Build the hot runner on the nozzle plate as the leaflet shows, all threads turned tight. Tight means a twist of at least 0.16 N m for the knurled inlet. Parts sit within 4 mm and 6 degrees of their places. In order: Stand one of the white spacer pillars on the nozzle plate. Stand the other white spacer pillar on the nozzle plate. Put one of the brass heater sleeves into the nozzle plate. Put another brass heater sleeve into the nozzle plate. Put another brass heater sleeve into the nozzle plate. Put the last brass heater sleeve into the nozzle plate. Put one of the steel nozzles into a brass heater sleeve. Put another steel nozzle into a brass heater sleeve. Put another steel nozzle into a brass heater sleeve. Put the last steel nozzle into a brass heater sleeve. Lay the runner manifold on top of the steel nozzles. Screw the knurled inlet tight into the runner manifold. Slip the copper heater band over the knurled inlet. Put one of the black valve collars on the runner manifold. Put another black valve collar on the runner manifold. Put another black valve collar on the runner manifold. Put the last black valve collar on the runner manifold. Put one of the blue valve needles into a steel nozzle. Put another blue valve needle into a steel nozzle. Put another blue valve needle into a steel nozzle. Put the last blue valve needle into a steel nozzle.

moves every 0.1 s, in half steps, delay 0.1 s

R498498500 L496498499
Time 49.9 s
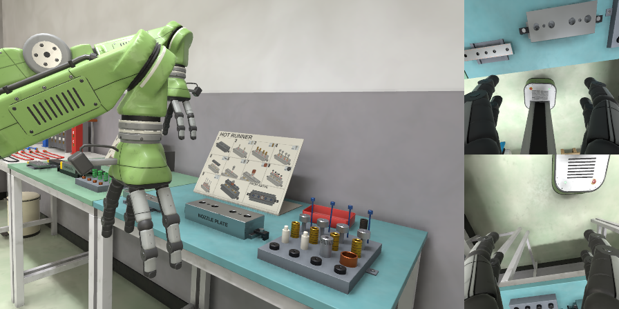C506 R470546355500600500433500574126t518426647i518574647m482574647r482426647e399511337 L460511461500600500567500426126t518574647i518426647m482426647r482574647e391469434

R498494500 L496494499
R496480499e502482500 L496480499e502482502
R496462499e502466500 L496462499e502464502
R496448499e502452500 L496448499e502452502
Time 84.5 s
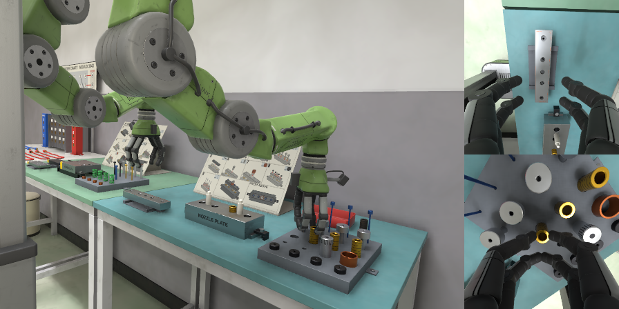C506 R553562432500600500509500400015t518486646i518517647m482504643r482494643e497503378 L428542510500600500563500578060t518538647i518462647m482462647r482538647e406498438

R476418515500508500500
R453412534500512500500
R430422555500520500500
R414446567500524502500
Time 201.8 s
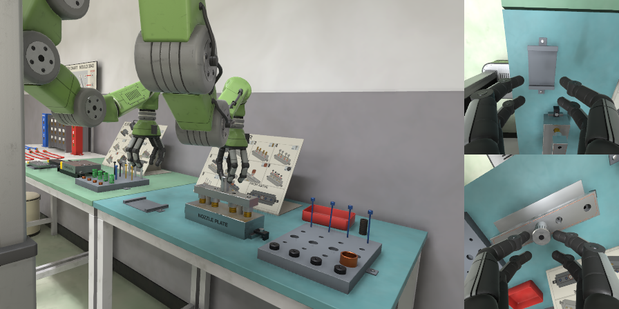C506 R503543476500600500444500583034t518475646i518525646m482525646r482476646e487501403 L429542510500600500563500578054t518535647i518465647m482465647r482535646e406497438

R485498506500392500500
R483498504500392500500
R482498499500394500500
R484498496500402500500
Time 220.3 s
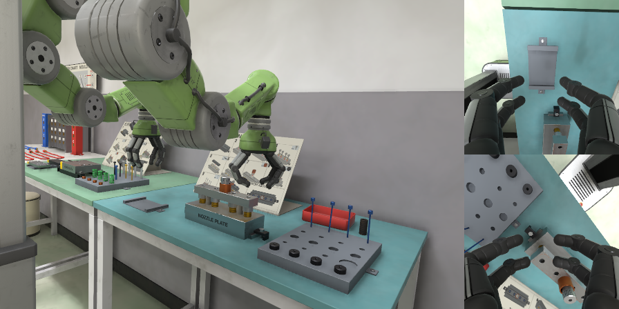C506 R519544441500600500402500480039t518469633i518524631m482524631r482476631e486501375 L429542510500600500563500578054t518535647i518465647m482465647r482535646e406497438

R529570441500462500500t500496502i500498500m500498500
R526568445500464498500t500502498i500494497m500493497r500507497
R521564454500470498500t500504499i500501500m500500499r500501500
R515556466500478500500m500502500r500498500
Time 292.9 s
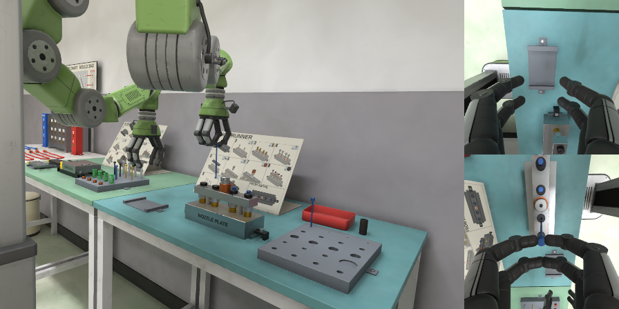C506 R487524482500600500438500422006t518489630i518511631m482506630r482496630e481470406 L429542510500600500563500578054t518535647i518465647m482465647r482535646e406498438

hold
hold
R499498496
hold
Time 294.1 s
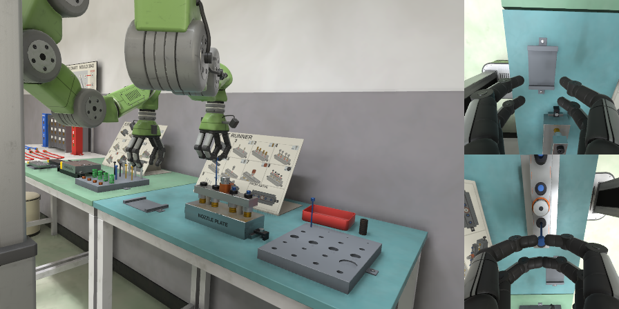C506 R488534482500600500438500422006t518489630i518511631m482506630r482496630e481476405 L428542510500600500563500578054t518535647i518465647m482465647r482535646e406498438

R501566496
R501564496
R501554496
R500536498
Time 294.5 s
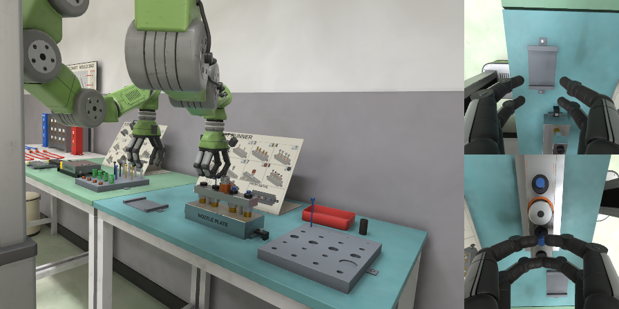C506 R488548481500600500438500422006t518489630i518511631m482506630r482496630e481483405 L429542510500600500563500578054t518535647i518465647m482465647r482535646e406498438

R500520498
hold
hold
hold
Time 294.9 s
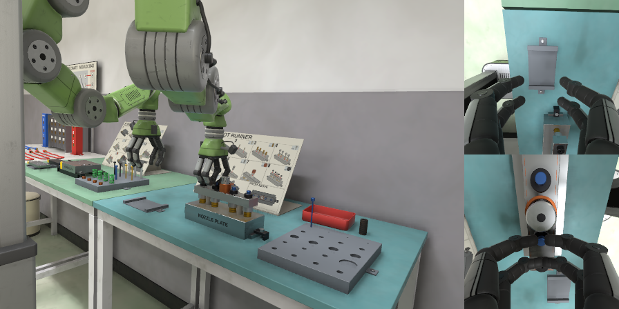C506 R488552482500600500437500422006t518489630i518511630m482506630r482496630e481485404 L429542510500600500563500578054t518535647i518465647m482465647r482535646e406498438

hold
hold
R501498496
hold
hold
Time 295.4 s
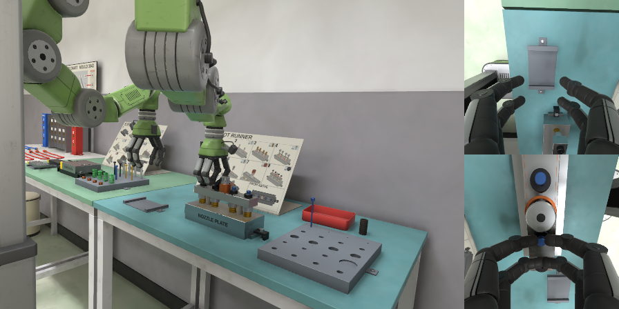C506 R488552482500600500437500422006t518489630i518511630m482506630r482496630e481485404 L429542510500600500563500578054t518535647i518465647m482465647r482535646e406498438

R503500496i500490494m500489494r500511493
Rt500503499i500495498m500495498r500505498
R501500496t500499500i500500501m500499500r500501500
Rt500499500i500501500m500501500r500499500
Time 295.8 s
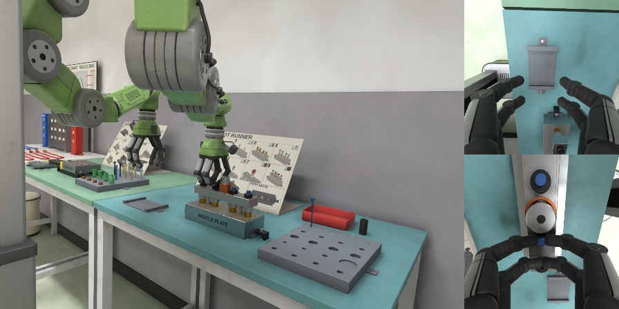C506 R488552481500600500437500422007t518489630i518511630m482506630r482496631e481485404 L428542510500600500563500578054t518535647i518465647m482465647r482535646e406498438

Rt500498500i500502500m500501499r500499499
Ri500502500m500502499r500498499
Rt500496500i500504500m500503499r500497499
R500496498t500494501i500506500m500507500r500491500
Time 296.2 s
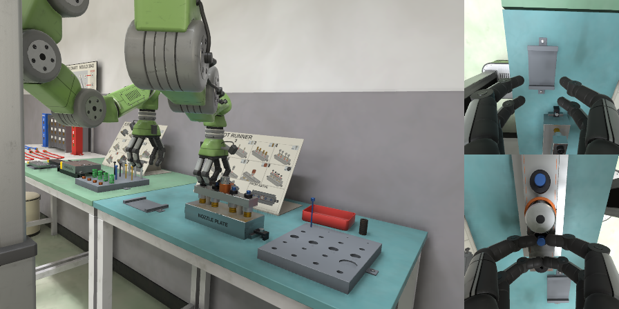C506 R488552481500600500437500422011t518487630i518513630m482509630r482493631e481485404 L429542510500600500563500578054t518535647i518465647m482465647r482535646e406498438

R500486498i500506500
R500468498t500497500i500502500
R501450496t500502499i500498500r500497500
R509444493m500501500
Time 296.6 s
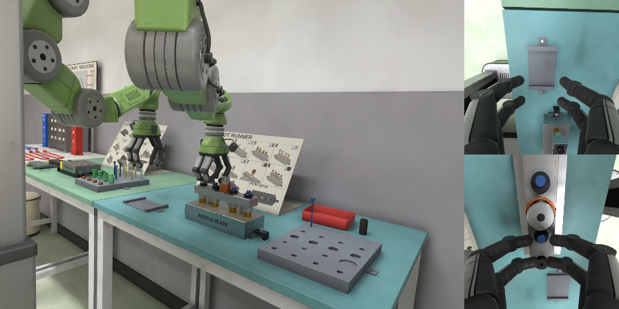C506 R488549482500600500438500422022t518481631i518519630m482515630r482485631e481484404 L429542510500600500563500578054t518535647i518465647m482465647r482535646e406498438

R526448490
R553460483
R584478476
R607492471
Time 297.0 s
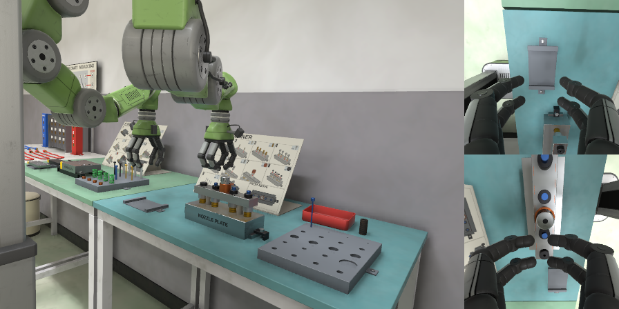C506 R494539480500600501437501422017t518483630i518516630m482516630r482484631e483480403 L428542510500600500563500578054t518535647i518465647m482465647r482535646e406498438

R618498468
R620498467
R618498466
R618506466e548486501
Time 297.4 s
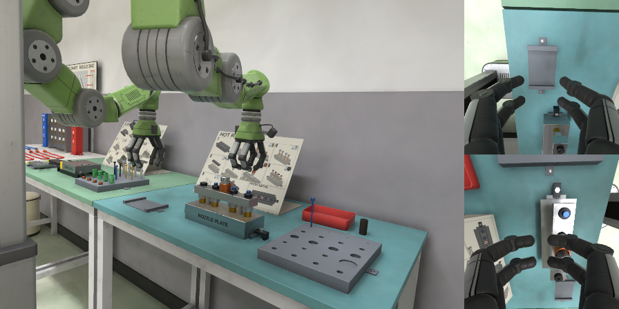C506 R518538474499600500438500422017t518483630i518516630m482516630r482484631e492479401 L429542510500600500563500578054t518535647i518465647m482465647r482535646e406498438

R618516468
R616530468
R614546468
R597546473
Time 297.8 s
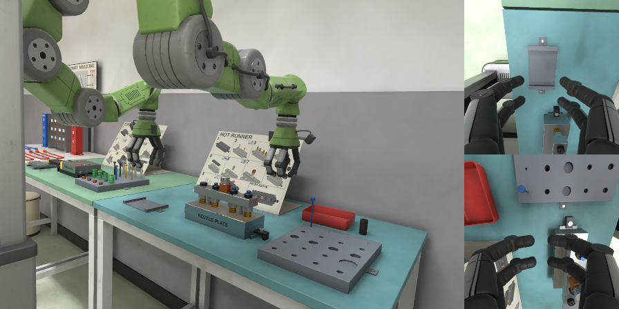C506 R543541467499600500438499422017t518483630i518516630m482516630r482484631e504478401 L429542510500600500563500578054t518535647i518465647m482465647r482535646e406498438

R565534481
R534518489
R511506493
R500498498
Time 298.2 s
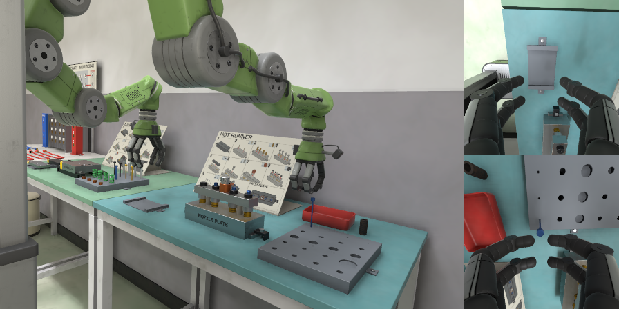C506 R559549463499600500438499422017t518483630i518516630m482516630r482484631e512478402 L429542510500600500563500578054t518535647i518465647m482465647r482535646e406498438

hold
hold
hold
hold
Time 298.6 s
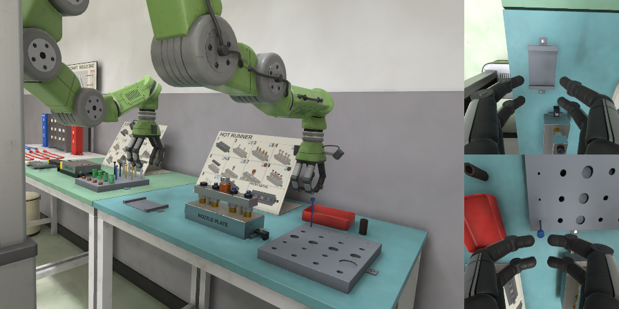C506 R559549463500600500437500422017t518483630i518516630m482516630r482484631e512479402 L428542510500600500563500578054t518535647i518465647m482465647r482535646e406497438

R498498500
hold
hold
hold
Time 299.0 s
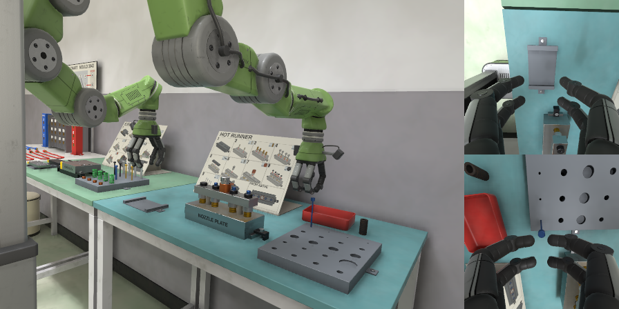C506 R559549464500600500437500422017t518483630i518516630m482516630r482484631e512479402 L429542510500600500563500578054t518535647i518465647m482465647r482535646e406497438

R498504498
R500512498
R500520498
R500524498
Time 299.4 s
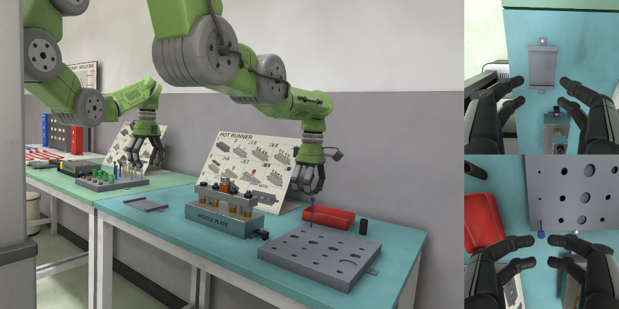C506 R559551464500600500438500422017t518483630i518516630m482516630r482484631e512479402 L429542510500600500563500578054t518535647i518465647m482465647r482535646e406497438

R499522496
R498514498
R498506498
R498500498
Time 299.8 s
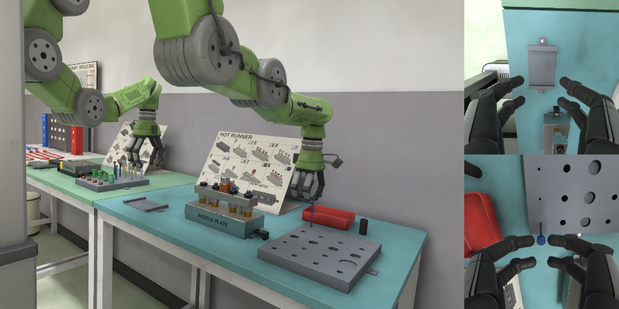C506 R559555463500600500437500422017t518483630i518516630m482516630r482484631e512481403 L429542510500600500563500578054t518535647i518465647m482465647r482535646e406497438

hold
Rt500505500i500495500m500495500r500505500
hold
Ri500495500m500495500r500505500
Rt500498501i500501500m500495500r500505500
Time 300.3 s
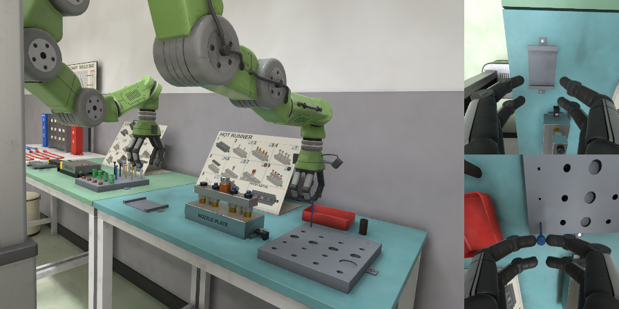C506 R559555463500600500437500422010t518487630i518513631m482513631r482487631e512481403 L429542510500600500563500578054t518535647i518465647m482465647r482535646e406497438

Rt500498500i500501500m500495500r500505500
Rm500495500r500505500
Rt500502499i500497499m500499499r500502499
Rt500505498i500493497m500495497r500505496
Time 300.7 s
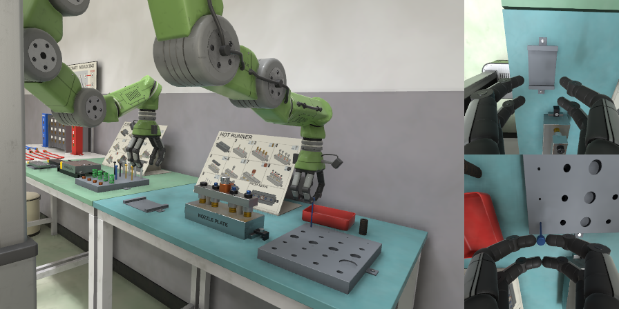C506 R559555463500600500437500422012t518485630i518513631m482507631r482493631e512481403 L429542510500600500563500578054t518535647i518465647m482465647r482535646e406497438

Rt500505501i500495500m500497500r500503500
Rt500502500i500497499m500497499r500503499
Rt500504497i500493496m500493496r500507496
Rt500507494i500488492m500489492r500512492
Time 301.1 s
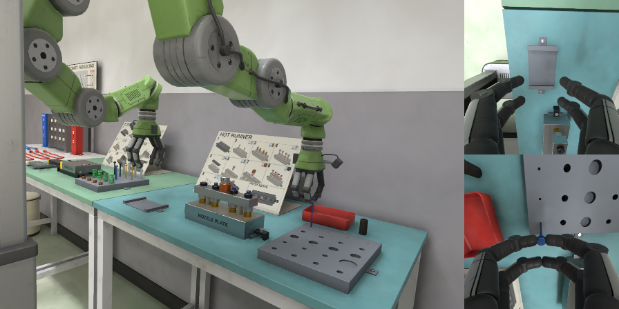C506 R559555464500600500437500422008t518488631i518512631m482506631r482493631e512481403 L429542510500600500563500578054t518535647i518465647m482465647r482535646e406497438

Rt500507495i500489493r500511493
Rt500507496i500488493m500489493r500512493
Rt500507497i500489494
hold
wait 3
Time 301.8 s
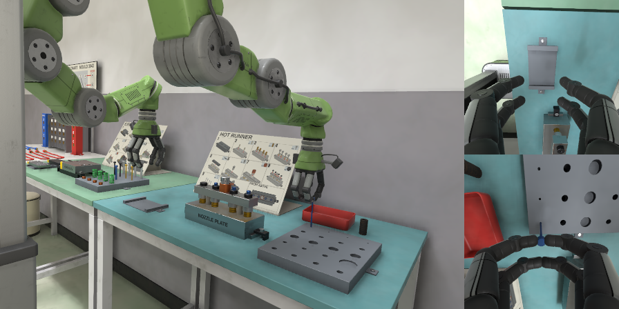C506 R559555463500600500437500422006t518489630i518511630m482506630r482494630e512481403 L429542510500600500563500578054t518535647i518465647m482465647r482535646e406497438

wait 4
R499498496
hold
hold
hold
R498482498
R498460498
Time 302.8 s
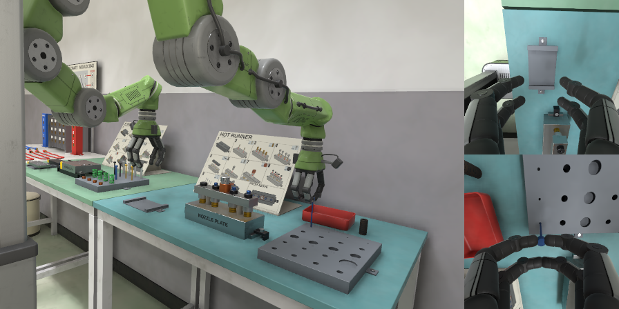C506 R559555463500600500437500422006t518489630i518511630m482506630r482494630e512481402 L429542510500600500563500578054t518535647i518465647m482465647r482535646e406497438

R498432498
R496412497
R486402502
R467402507
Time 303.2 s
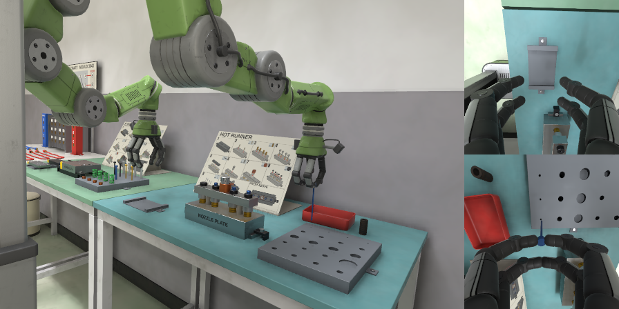C506 R559542463500600501437501422006t518489630i518511630m482506630r482494630e511477402 L429542510500600500563500578054t518535647i518465647m482465647r482535646e406497438

R441402518
R415410526
R401434530
R395462531
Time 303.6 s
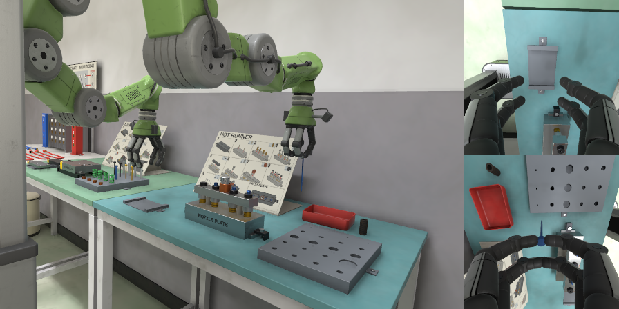C506 R548522467501600501437501422006t518489630i518511630m482506630r482494630e505469402 L429542510500600500563500578054t518535647i518465647m482465647r482535646e406497438

R395482531
R397494530
R399498530
R399500530
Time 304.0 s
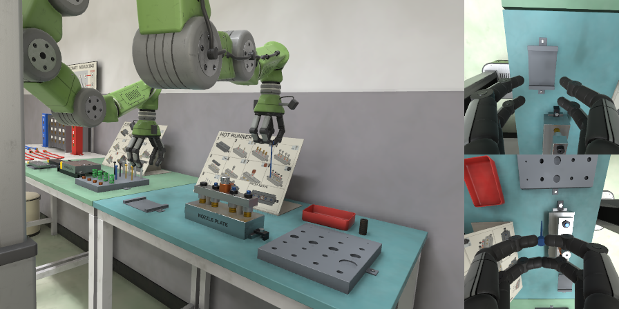C506 R525517474501600500437501422006t518489630i518511630m482506630r482494630e496469403 L429542510500600500563500578054t518535647i518465647m482465647r482535646e406497438

R399500530
R399498530
R397498530
R399500530e462494525
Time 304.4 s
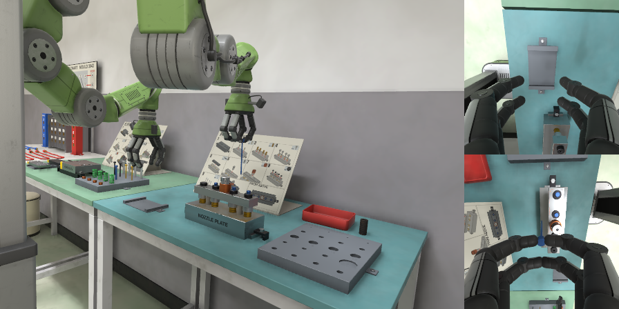C506 R504517481501600500437500422006t518489630i518511630m482506630r482494630e487470407 L429542510500600500563500578054t518535647i518465647m482465647r482535646e406497438

R403512529
R410524526
R431534518
R458534510
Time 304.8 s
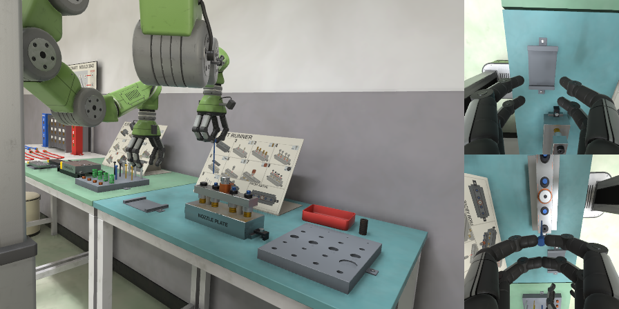C506 R483520488500600499437500422006t518489630i518511630m482506630r482494630e479470412 L428542510500600500563500578054t518535647i518465647m482465647r482535646e406497438

R482524501
hold
hold
hold
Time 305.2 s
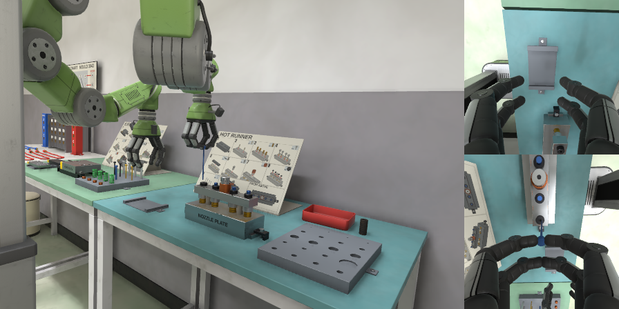C506 R477525490500600500437500422006t518489630i518511630m482506630r482494630e477473413 L429542510500600500563500578054t518535647i518465647m482465647r482535646e406497438

hold
hold
R502504502
R503510505
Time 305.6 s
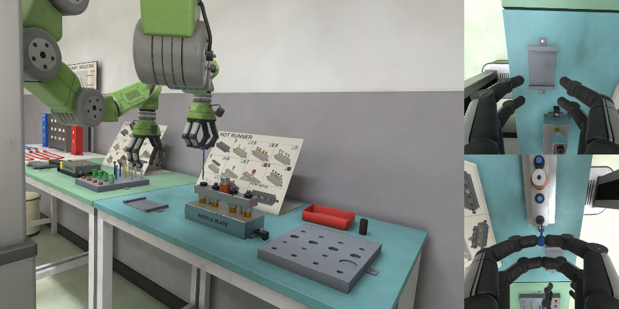C506 R477525490500600500437500422006t518489630i518511630m482506630r482494630e477473413 L428542510500600500563500578054t518535647i518465647m482465647r482535646e406497438

R504514503
R502516498
R503522494
R503530492
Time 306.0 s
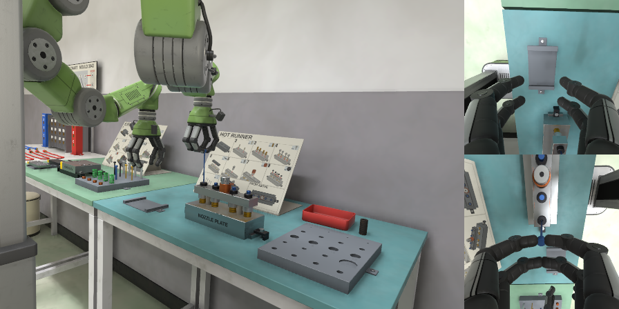C506 R477529491500600500437500422006t518489630i518511630m482506630r482494630e477474414 L429542510500600500563500578054t518535647i518465647m482465647r482535646e406497438

R501538492t500507495i500489495
R503546494
R501554496
R501556496
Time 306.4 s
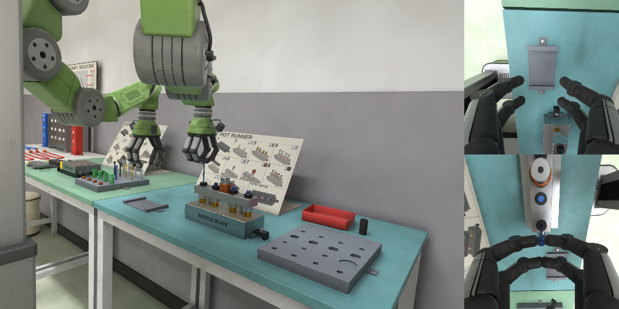C506 R478538490500600500437500422006t518489630i518511630m482506630r482494630e477479413 L429542510500600500563500578054t518535647i518465647m482465647r482535646e406497438

R501556496
R501550496
R501536496
R500522498
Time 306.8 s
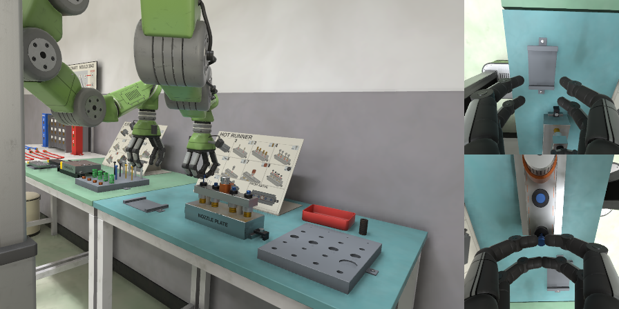C506 R478550490500600500437500422006t518489630i518511630m482506630r482494630e477484413 L429542510500600500563500578054t518535647i518465647m482465647r482535646e406497438

R500510498
hold
hold
R501500496t500505497i500492496m500491495r500509495
